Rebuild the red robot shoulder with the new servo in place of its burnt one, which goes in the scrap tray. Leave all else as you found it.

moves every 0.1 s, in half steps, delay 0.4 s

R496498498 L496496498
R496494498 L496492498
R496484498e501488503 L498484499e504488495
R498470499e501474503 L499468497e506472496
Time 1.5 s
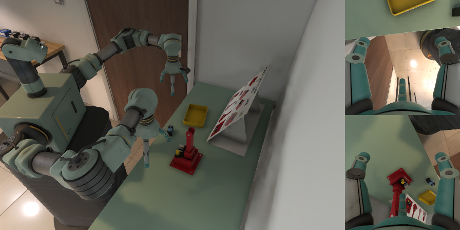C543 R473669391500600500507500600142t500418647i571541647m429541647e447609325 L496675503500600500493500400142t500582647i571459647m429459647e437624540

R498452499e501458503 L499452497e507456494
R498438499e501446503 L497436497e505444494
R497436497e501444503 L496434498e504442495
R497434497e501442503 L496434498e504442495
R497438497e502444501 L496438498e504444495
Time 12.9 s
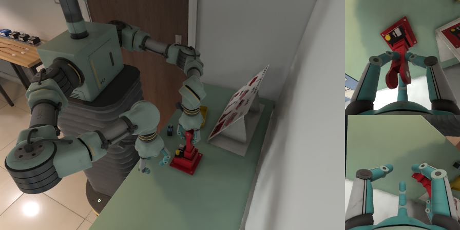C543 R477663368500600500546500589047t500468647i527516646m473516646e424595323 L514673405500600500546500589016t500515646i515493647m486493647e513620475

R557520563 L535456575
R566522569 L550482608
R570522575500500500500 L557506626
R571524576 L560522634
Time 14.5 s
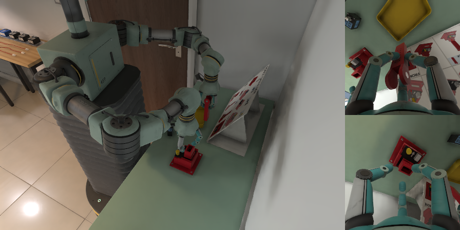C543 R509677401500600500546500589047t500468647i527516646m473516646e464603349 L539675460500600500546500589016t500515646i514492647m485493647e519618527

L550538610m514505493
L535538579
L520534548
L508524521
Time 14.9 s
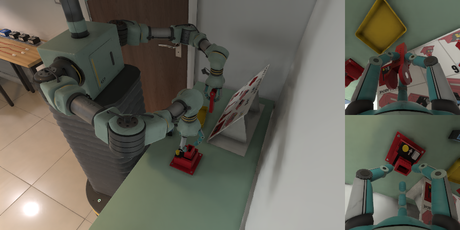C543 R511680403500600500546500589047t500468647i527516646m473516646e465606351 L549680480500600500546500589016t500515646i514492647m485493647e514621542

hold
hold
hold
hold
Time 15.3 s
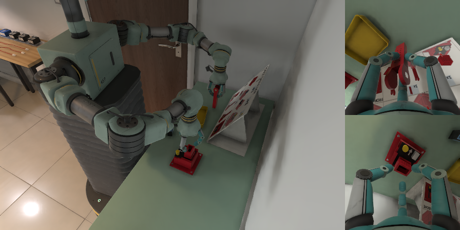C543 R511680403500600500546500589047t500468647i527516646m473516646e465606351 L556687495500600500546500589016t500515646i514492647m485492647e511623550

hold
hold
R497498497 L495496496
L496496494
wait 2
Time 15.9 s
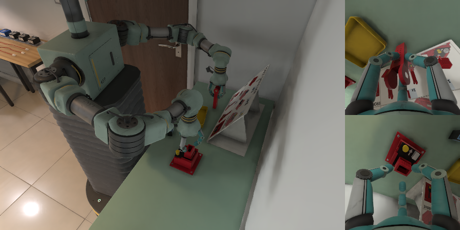C543 R511680403500600500546500589047t500468647i527516646m473516646e465606351 L556689496500600500546500589016t500515646i514492647m485492647e511623550

L496496498
R496496498
hold
hold
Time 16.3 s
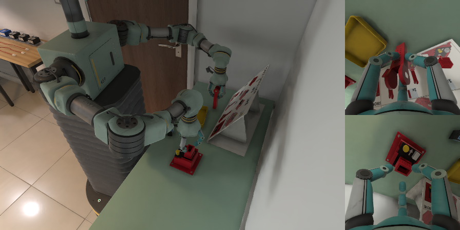C543 R511680403500600500546500589047t500468647i527516646m473516646e465606351 L556689496500600500546500589016t500515646i514492647m485492647e511623550

R499508497 L497502501499500502500
R501526498 L501512503496500505500
R503544497 L500520504
R503554499500502500500t500501500 L501520503494500504500t500494497i487504494m514504493
R503550499t500505500i497498500m503498500 L499512502t500497499i494502497m507502497
R498542499e505524509 Lt500501500i500500501m499500500
R498526499t500505500i497498500m504498500 Lt500502500i501499500m498499500
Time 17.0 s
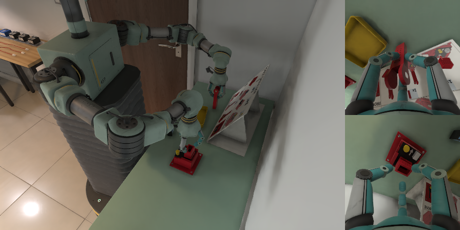C543 R511681402500600500546500589047t500468647i527516646m473516646e465606351 L556689496499600499546501589016t500515646i514492647m485492647e511624550

R498514499t500505500i496498500m504498500 Lt500503500i502498500m498499500
Rt500505500 Lt500504500i503498499m497498500
Rt500505500i496498500m504498500 Lt500509501i508495500m492495500
Rt500505500i497498500m499501500 L496484498t500512501i511493500m490493500
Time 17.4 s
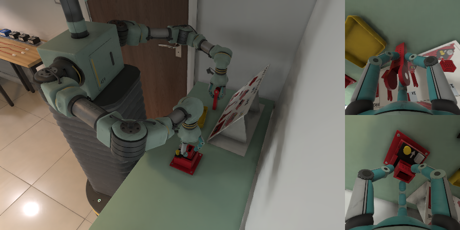C543 R512689402500600500547500588042t500472647i525514646m475514646e466612352 L557691496498600497546504589017t500515646i515492647m485492647e510625550

Rt500499500i496498500 L496470498t500510501i508495500
Rt500503499i497499499m504498499 L498444499t500506500
Rt500506497i494497497m510494496 L498420499
R498490499 L496400498
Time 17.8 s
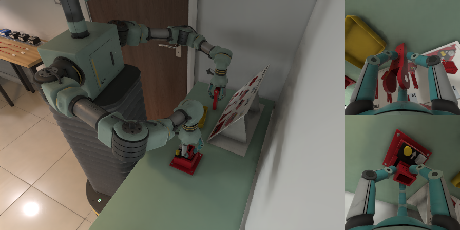C543 R512691402500600500547500588034t500477647i522512646m478513646e466612352 L557692496497600497546504589026t500520646i519490647m481490647e510626550

R498476499m509495497 L495388496t500499500i499500500m502501500
R496466480 L479400473t500491500i495502500m505503500
R493462453i494497497 L458422437502500501500t500493500
R490472414 L436458403t500495500i495503500m505503500
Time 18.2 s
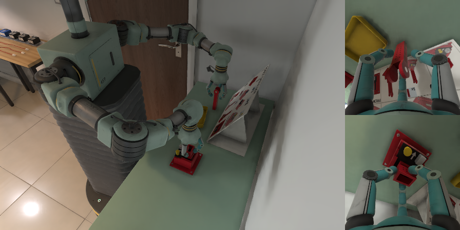C543 R512691402500600500547500588031t500478647i520512646m478513646e466612352 L557686496498600497546504589046t500530647i527485647m473484647e511622551

R487486382 L423488378503500499500t500496500i495503500m505503500
R486504360 L416508368t500499500i498502500m502501500
R484514350 L414518365t500496499i495503498m505503498
R484522350 L415522368501500498500t500499500i499501500m501501500
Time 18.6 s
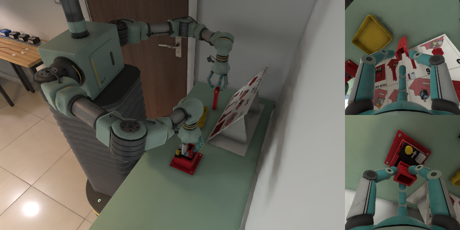C543 R512688401500600500547500589030t500479646i520511646m478512646e465610351 L555671493498600497546504589037t500524647i523486647m477486647e512615551

R484532355i493498498 L415524368t500496499i495503498m505503498
R485548371 L414524369t500494498i493504497m508505497
R487562391 L412524369t500501500i500500501m500500501
R490566423 L414526369501500498500t500503501
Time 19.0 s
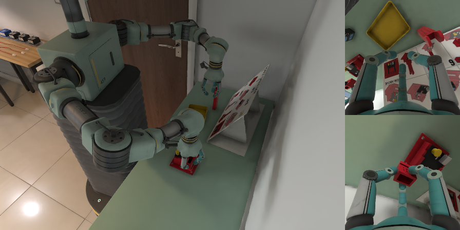C543 R511687381500600500547500588030t500479646i520511645m478512646e456608341 L543671474498600498546503589028t500521646i519489646m481489647e516616540

R494560456 L415524368m496497502
R496542480 L415524368
L414524369
L414524369500500500500
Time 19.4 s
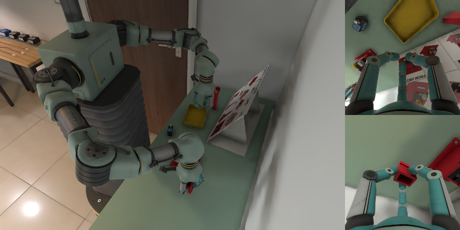C543 R509694360500600500547500588030t500479646i520512646m478512646e447612334 L531675453499600499546502589016t500517645i514492645m487492645e519621523

L415524372e469512359
L419526376501500498500e463508367
L424528385
L440532410
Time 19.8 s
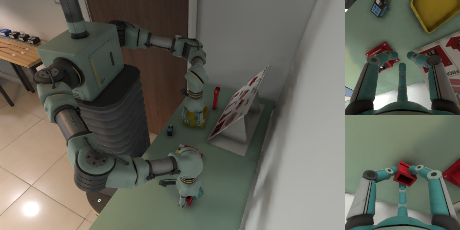C543 R508702354500600500547500589030t500479646i520512646m478512646e446616334 L518679432499600499546501589024t500520646i517490647m483490647e519625503

L457534439
L476528470e481514465
R500496504
L496506498
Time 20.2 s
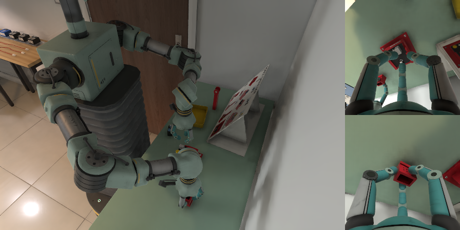C543 R508702354500600500547500588030t500479646i520512646m478512646e446617334 L506683413500600500546500589025t500520646i517490647m483490647e514627482

hold
hold
hold
hold
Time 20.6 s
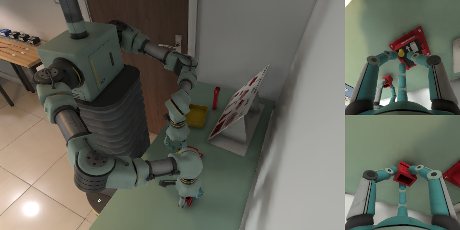C543 R508702354500600500547500588030t500479646i520512646m478512646e446617334 L501688404500600500546500589025t500520646i517490647m483490647e510630474

hold
R498496504 L499498506
hold
L499498506
hold
R498496504
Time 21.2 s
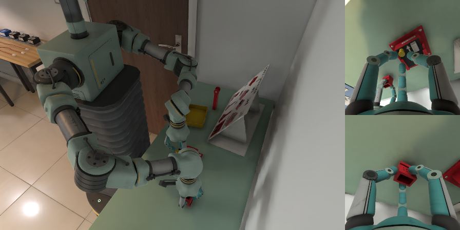C543 R508702354500600500547500588030t500479646i520512646m478512646e446617334 L501689404500600500546500589025t500520646i517490647m483490647e510630474

hold
hold
R498498504 L497514503
R497498503501500498500t500504499i493499498m509495496 L492528503t500496500i496502500m504503500
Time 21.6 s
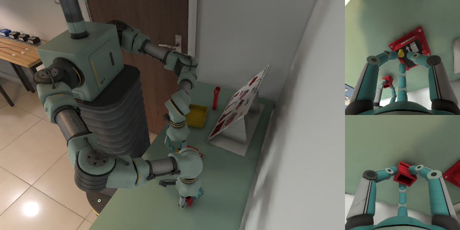C543 R508702355500600500547500588030t500479646i520512646m478512646e446617334 L501689405500600500546500589025t500520646i517490647m483490647e510630475

R497500503500500496500 L492538503t500495500i495503500m505503500
L495534502i495503500m505503500
R496500500500500496500 L497522503t500495500i495503499m505503499
R497500501t500503499i495499498m507496497 Lt500495500i499501499m501501499
Rt500501499i498500499m502499499 Lt500500499i498501499m502501499
R498498504t500499500i501500500m499500500 Lt500497498i494503497m507504497
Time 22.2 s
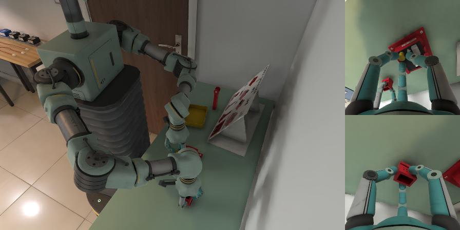C543 R508703355501600500547499588030t500479646i520512646m478512646e445617334 L500693405500600500546500589017t500516646i514492647m486492647e509632475

Rt500498500i502501500m498501500 Lt500495497i490506495m511506495
R497492503t500496500i503502500m498501500 L499496502t500492496i488507493m513507493
R497480503t500495500i504503500m497502500 L499488502i489506494
R497460503t500494500m497502500 L498476504m511506494
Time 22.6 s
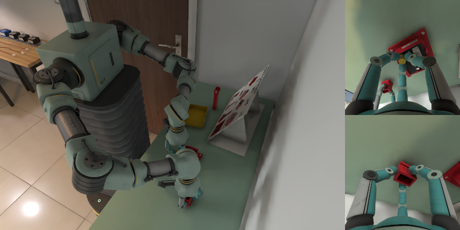C543 R508703354503600500547499588032t500478646i521512646m478513646e444617333 L500695405500600500546500589014t500514646i513493647m487492647e509634475

R498428504m499501500 L498454504
R497396503t500504500i497498500m504498500e493436490 L505434509
R486370507499498502500t500505500m504498500 L525424533t500494497
R472358509m504498500 L549434561
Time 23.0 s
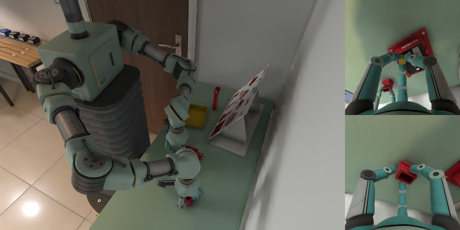C543 R508702354502600500547498588040t500474646i524514646m475514646e444617333 L500695405500600500546500589010t500513646i511494646m488493646e509634475

R453368516500498504500t500503500i497498500m504498500 L574464590
R438390521i497498500 L588498607
R443432520500500504500i499499500 L594528612
R454470515500500504500t500505498i494497498m506496497 L591552611
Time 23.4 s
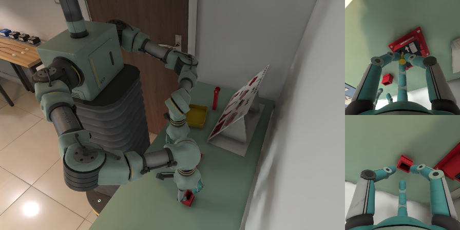C543 R507687355503600500546499589035t500476646i523513646m477513646e443609331 L502686407500600500546500589010t500513645i511494646m489493646e511629476

R472496509t500501500i499500500m501499500 L578572594
Rt500503499i496497499m504497499 L562584576
Rt500499501i501500501m499501501 L539580550
Rt500498501m498501501 L520564529i489504495
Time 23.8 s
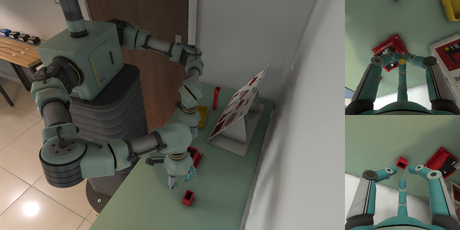C543 R499671357501600500546499589029t500478646i520512646m480511646e436598328 L515686422500600500546500589010t500513645i511494646m489493646e516626491

L507540514
Ri501501501
hold
R499496502
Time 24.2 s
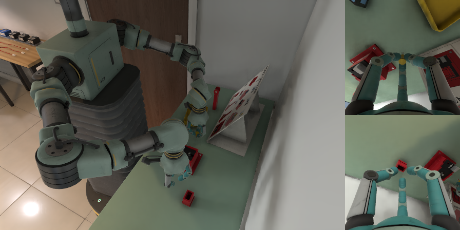C543 R497672358500600500546500589023t500480646i517510645m484509645e435598327 L524697433500600500546500589010t500513645i511494646m489493646e517632503

hold
hold
hold
R499498506500498500500 L498502504497500503500
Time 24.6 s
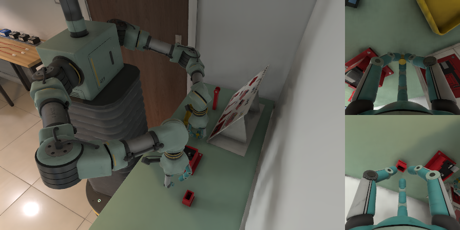C543 R497672357500600500546500589028t500478647i519511647m481511646e435598327 L525702434500600500546500589010t500513645i511494646m488494646e516635504

R501498513500496500500 L500508504496498505500
R502502529500492500500 L500512504496498505500
R504506550498488499500 L500512504497500503500t500496498i492503496m509504496
R507510573498486499500 L500506504497500501500t500498500i497501499m503502499
R509514594500482500500 Lt500501500i501500500m499500500
R511516608500476500500 L498498504t500502500i502499500m498499500
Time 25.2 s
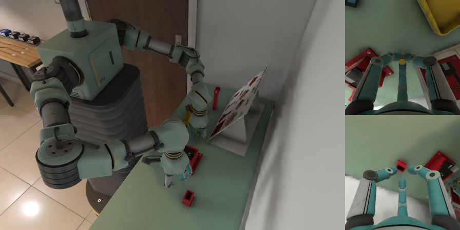C543 R497672358500600501545500589028t500478647i519511647m481511646e435598327 L525703434499600499546502589010t500513645i511494646m488494646e515635504

R512518615500470500500 L498496504t500503500i503498500m497498500
R513520618500466500500 L499482502t500503500
R511520619500464500500 L499460502i503498500m497498500
R511520619500464500500 L500424504t500502500
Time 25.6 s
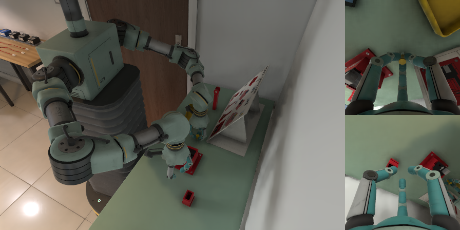C543 R498673367500600500539500592028t500478647i519511647m481511646e440599330 L525704434498600498546503589012t500514646i512494646m487493647e515637505

R511518619501466498500 L500390509i499500500m501500500
R511520617501468498500e575512568 L503366523503500499500t500497499i494503498m506503498
R511522612501472498500e570516573 L506358540t500499501i499500500m502501500
R509524598500476500500 L512372562505500498500t500499500i498501499m503502499
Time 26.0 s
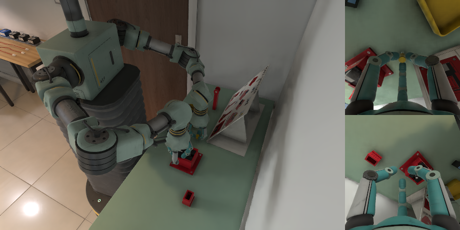C543 R500677384499600500523500597028t500478647i519511647m481511646e451601337 L525703435498600497545503589018t500517646i515492646m485492647e515636505

R508526580500480500500 L514398576t500501501i502499501m498499501
R504528554500484500500 L512440571503500497500
R502526529 L509476552
R499518513 L504496530
